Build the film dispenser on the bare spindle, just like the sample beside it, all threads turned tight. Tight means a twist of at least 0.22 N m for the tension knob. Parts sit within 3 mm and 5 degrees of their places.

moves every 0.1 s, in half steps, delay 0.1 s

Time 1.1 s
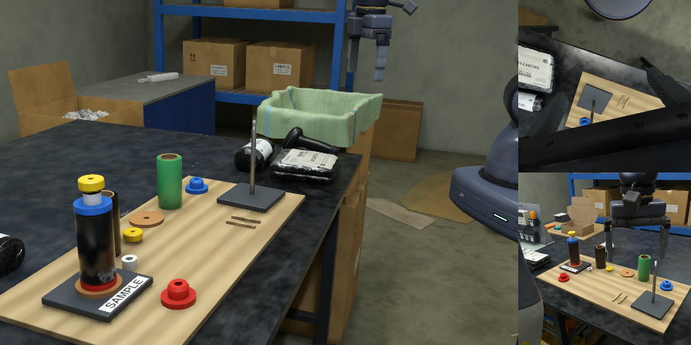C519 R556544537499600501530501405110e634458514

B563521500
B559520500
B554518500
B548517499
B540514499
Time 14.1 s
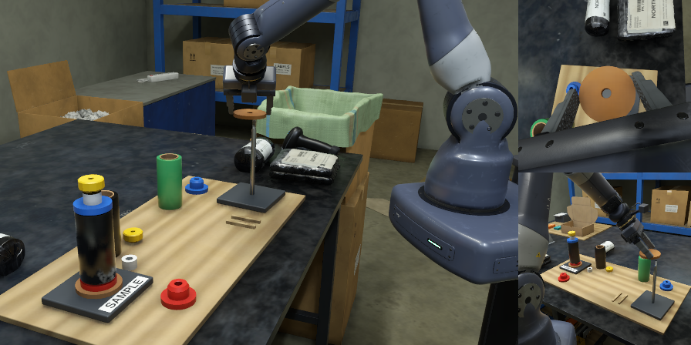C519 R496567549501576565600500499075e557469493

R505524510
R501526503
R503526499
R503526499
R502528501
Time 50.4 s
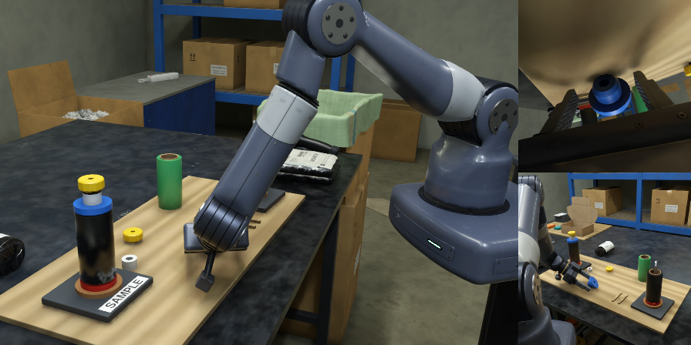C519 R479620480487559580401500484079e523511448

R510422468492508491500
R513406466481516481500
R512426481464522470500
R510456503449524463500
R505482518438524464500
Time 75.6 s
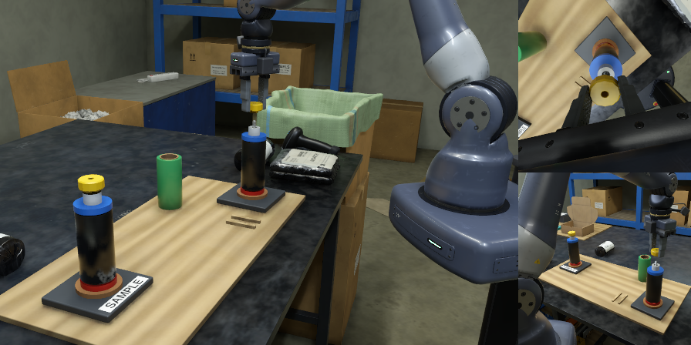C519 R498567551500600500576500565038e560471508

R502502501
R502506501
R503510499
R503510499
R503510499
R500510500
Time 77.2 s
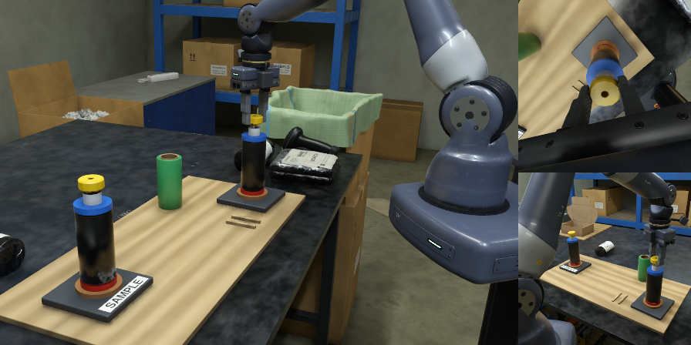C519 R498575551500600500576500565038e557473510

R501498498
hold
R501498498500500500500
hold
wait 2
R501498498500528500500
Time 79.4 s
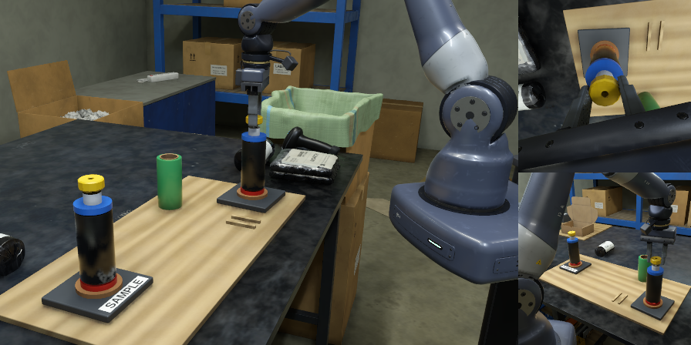C519 R499575551500600500475500403038e558473510

R498500499498606499500
R500500500498604499500
R499500502500604500500
R499500502500604500500
R499500502500604500500
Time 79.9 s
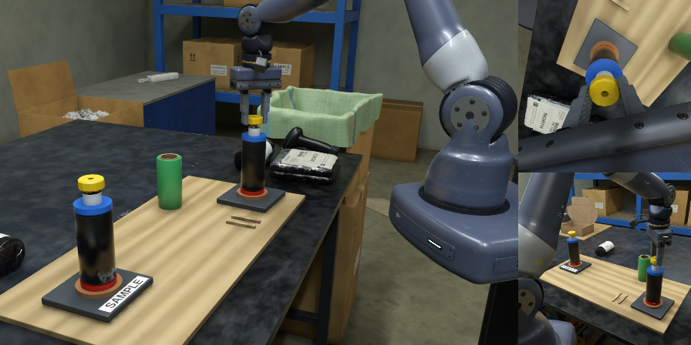C519 R498575551500600500405500468038e558473510

R499500502501604498500
R499500502501604498500
R500500500501604498500
R502500501501604498500
R502500501499604497500
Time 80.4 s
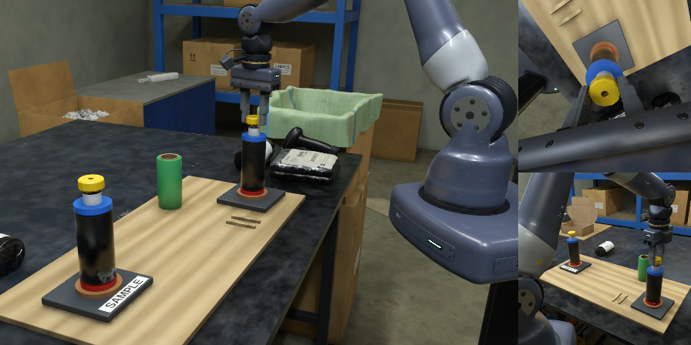C519 R498575551499600500422499562038e557473510

R502500501499604497500
R502500501499602497500
R502500501499606497500
R502500501499596497500
R502500501498560499500
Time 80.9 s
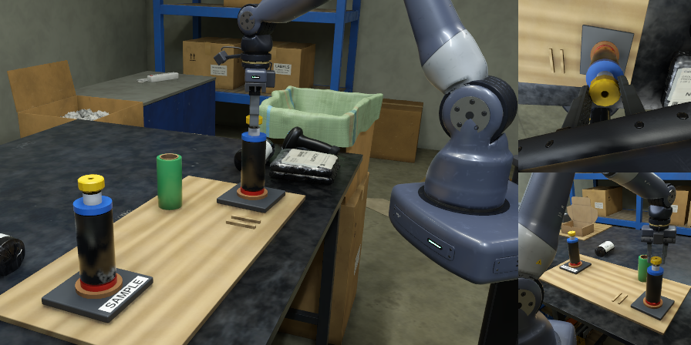C519 R498575551499600500508500600038e557473510

R503500499498522499500
hold
hold
R503500499498486499511
R503500499498468499500
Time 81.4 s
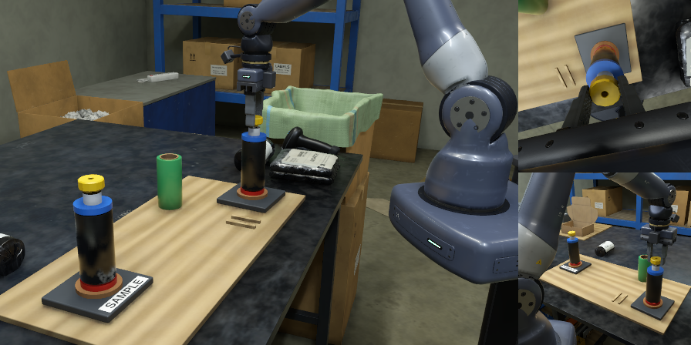C519 R498575551499600501534500594038e558473510

R502500501498438499500
R500498500500410500500
R501498498500394500500
R501498498500392500500
R500500500499394502500
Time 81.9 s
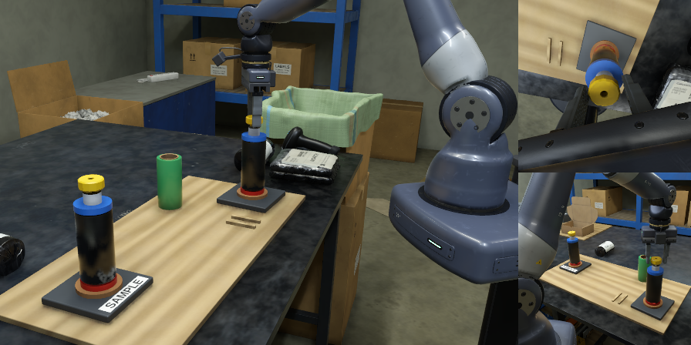C519 R498575551500600500470500596049e557473510

R500500500497392501500
R502498501498394499500
R503498499500394500500
R501500498499394502500
R501500498499394502500
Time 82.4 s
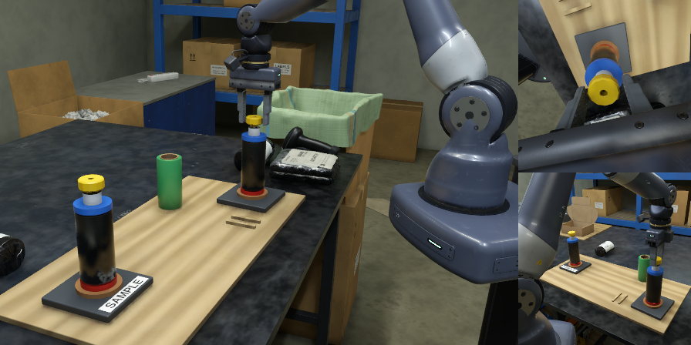C519 R498575551500600500403500526049e557473510

R502500501500394500500
R502498501500392500500
R500498500499394502500
R501498498499394502500
R501500498500396500500
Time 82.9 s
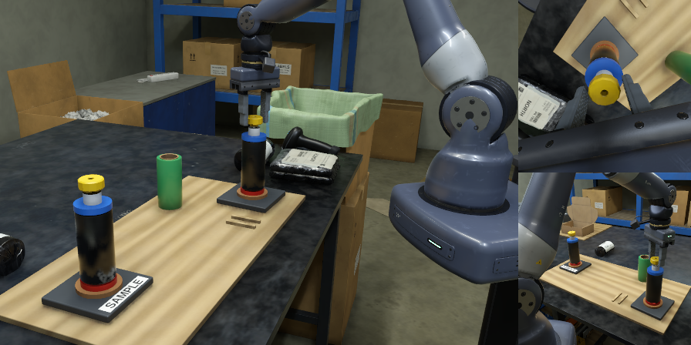C519 R498575551500600500427500432049e557473510

R500500500500394500500
R502500501500392500500
R503498499500394500500
R501498498499396502500
R500498500499394502500
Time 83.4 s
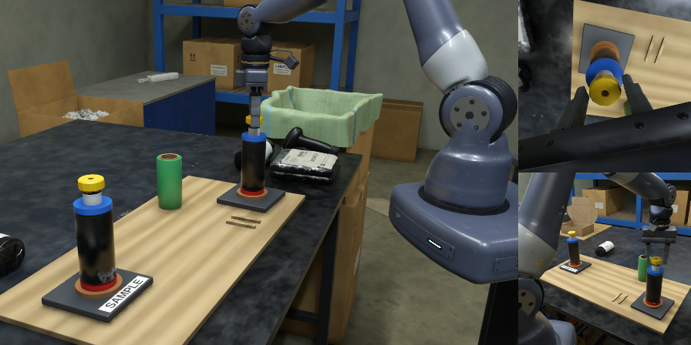C519 R498575551500600500519500402049e557473510

R502500501500394500500
R503500499500396500500
R501500498500396500500
R500498500499394502500
R500498500499392502500
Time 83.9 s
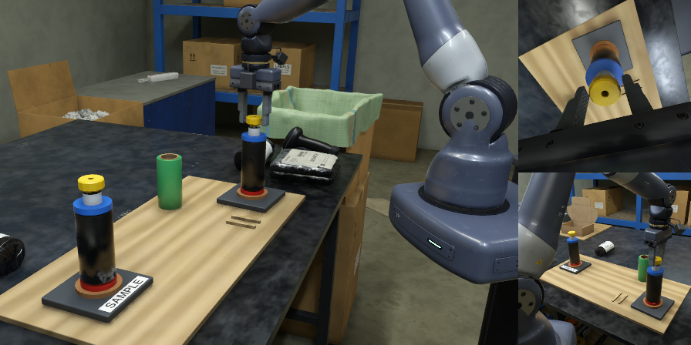C519 R498575551500600500593500462049e557473510

R502498501500394500500
R503500499500394500500
R501500498500400500500
R501500498500438500500
hold
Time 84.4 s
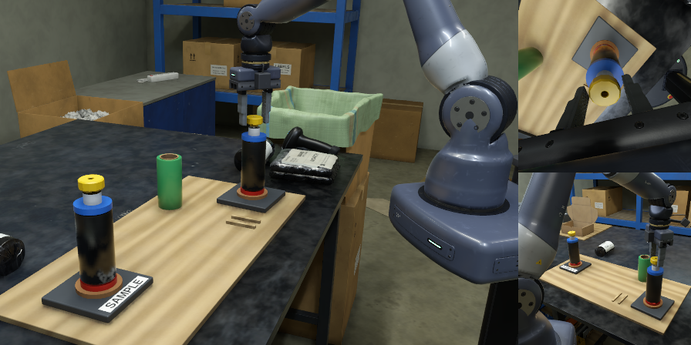C519 R498575551500600500582500557049e557473510

R502498501
hold
hold
hold
R501500498499500502460
R501500498500500500460
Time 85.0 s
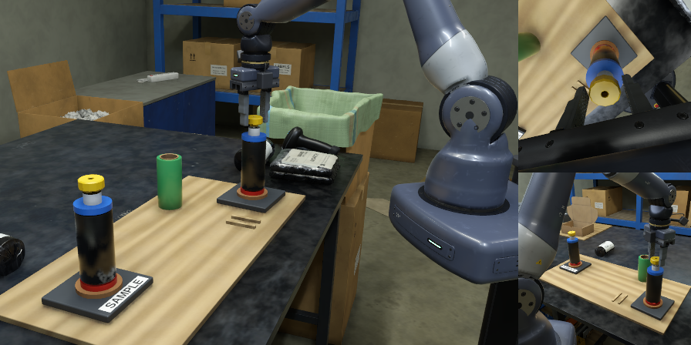C519 R498575551500600500577500564049e557473510

R502498501500500500460
R500498500500500500461
hold
hold
R500498500500514500500
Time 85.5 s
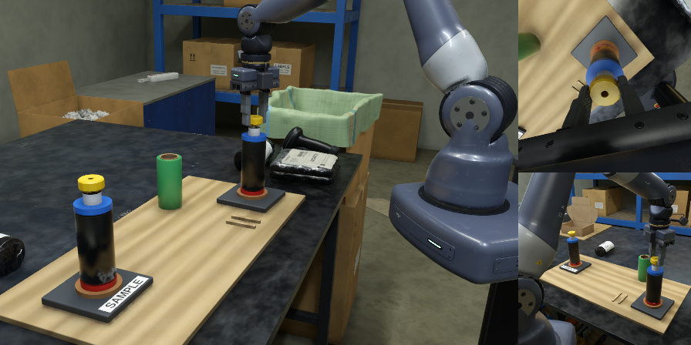C519 R498575551500600500577500564038e557473510

R500498500500542500500
R500498500500570500500
R500498500500588500500
R500498500501600498500
R500498500501604498500
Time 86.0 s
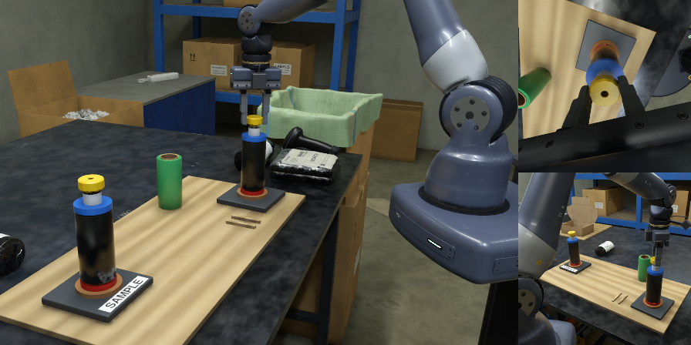C519 R498575551500600500599500513038e557473510

R500498500501604498500
R500498500501602498500
R500498500501604498500
R500498500501604498500
R500498500501602498500
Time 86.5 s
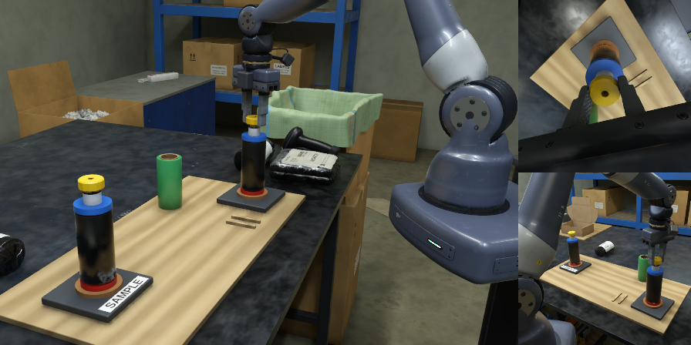C519 R498575551499600500566501425038e558473510

R500498500499604497500
R500498500499606497500
R500500500499604497500
R500500500499604497500
R500500500499602497500
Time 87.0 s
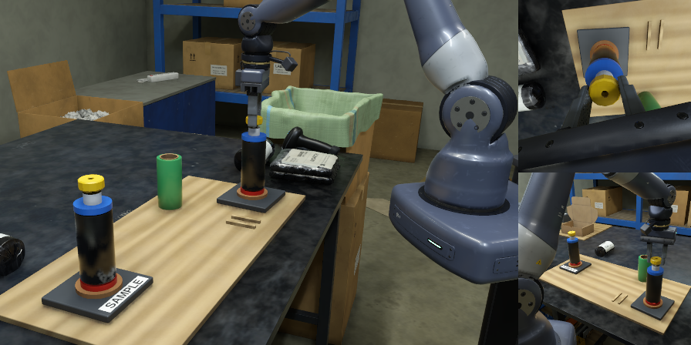C519 R498575551499600500473500404038e558473510

R500500500501602498500
R500500500501604498500
R500500500501604498500
R500500500501606498500
R500500500501606498500
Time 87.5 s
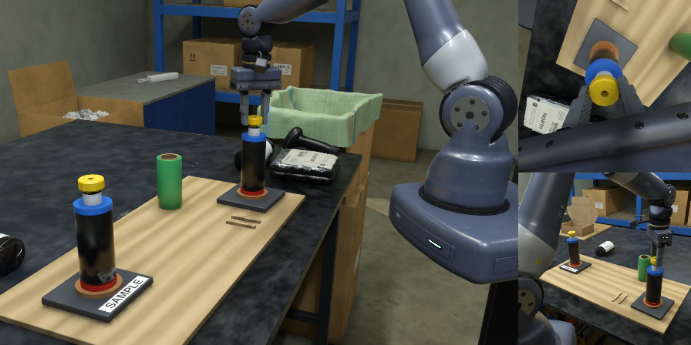C519 R498575551499600500405499469038e557473510

R500500500499602497500
R500500500499604497500
R500500500499602497500
R500500500499604497500
R500500500499604497500
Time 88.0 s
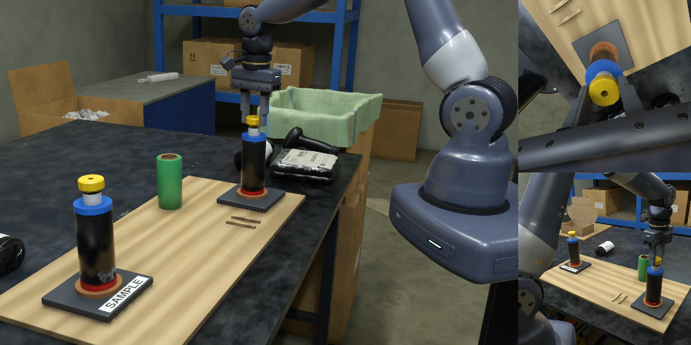C519 R498575551499600500421499562038e557473510

R500500500499604497500
R500500500499604497500
R500500500499606497500
R500500500499604497500
R500500500498580499500
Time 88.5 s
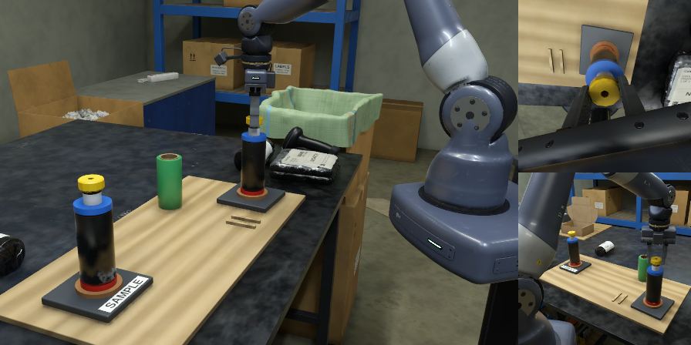C519 R498575551500600501508499600038e557473510

R500500500498538499500
hold
hold
R500500500498486499511
R500500500498468499500
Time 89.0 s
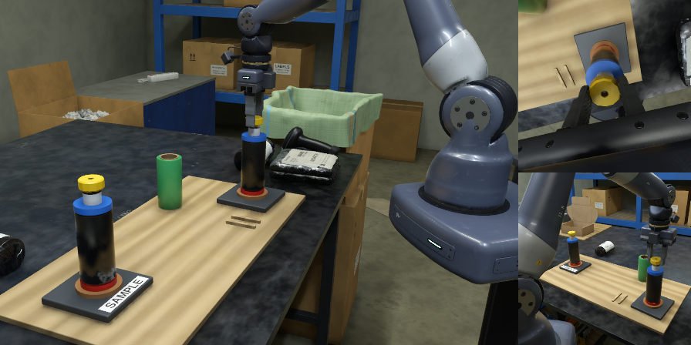C519 R498575551500600501533499594039e557473510

R503500499498436499500
R503498499499408502500
R501498498499396502500
R501500498500392500500
R500500500500394500500
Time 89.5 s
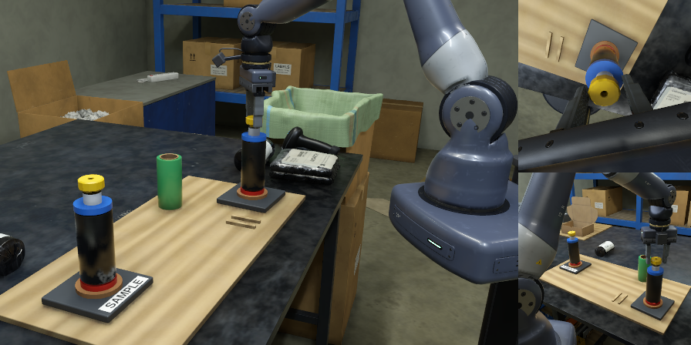C519 R498575551500600500460500592049e557473510

R502498501500394500500
R503498499500394500500
R503500499498392499500
R500500500497392501500
R500500500499394502500
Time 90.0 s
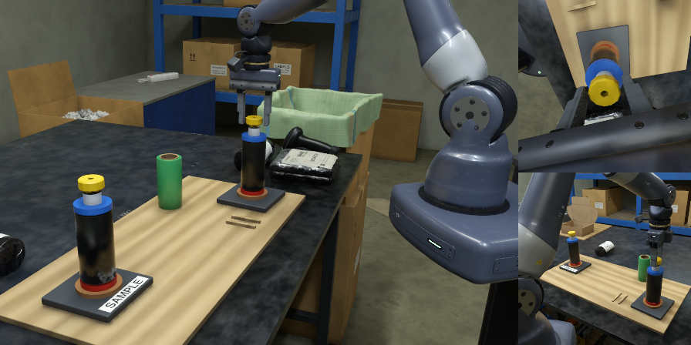C519 R498575551500600500401500515049e557473510

R503498499500396500500
R503498499500392500500
R500498500499394502500
R500500500499394502500
R501500498500394500500
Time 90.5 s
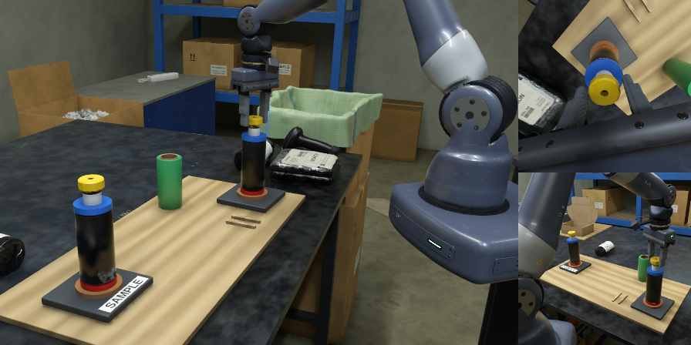C519 R498575551500600500434500425049e557473510

R503500499500394500500
R500498500500394500500
R500498500500394500500
R501500498500394500500
R503500499499394502500
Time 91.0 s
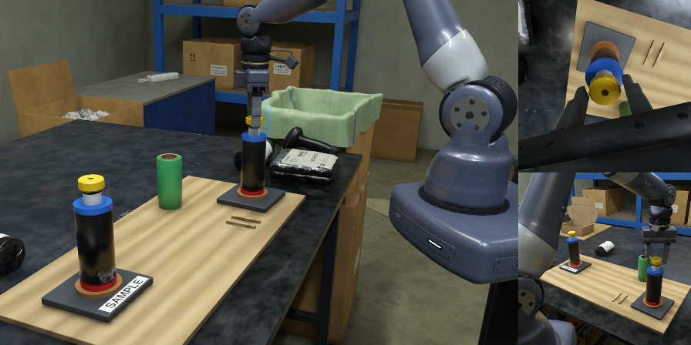C519 R498575551500600500528500404049e557473510

R502498501499394502500
R502498501500394500500
R500500500500392500500
R501500498500394500500
R501498498499394502500
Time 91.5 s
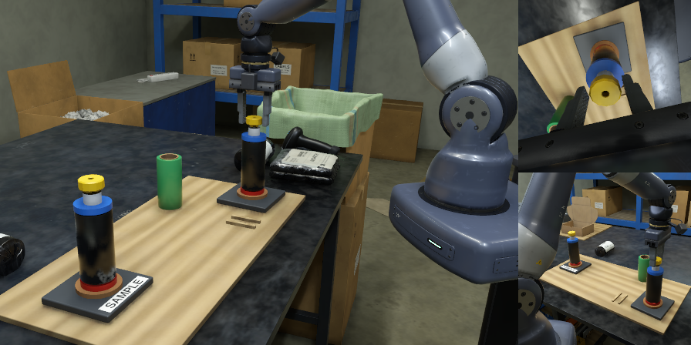C519 R498575551500600500596500472049e557473510

R503498499499392502500
R502500501500394500500
R500500500500402500500
R500498500500438500500
hold
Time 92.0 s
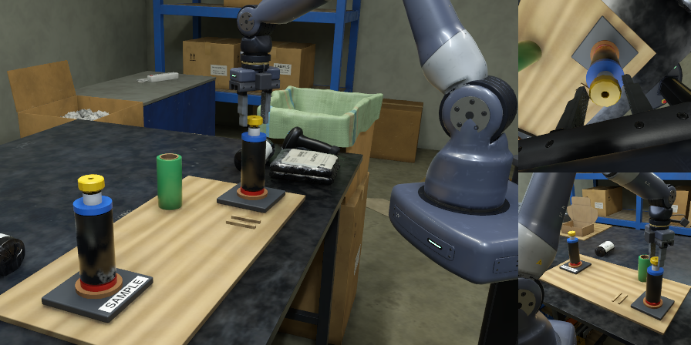C519 R498575551500600500579500561049e557473510

hold
hold
R501500498500500500460
R501500498500500500460
R503500499500500500460
R502498501500500500460
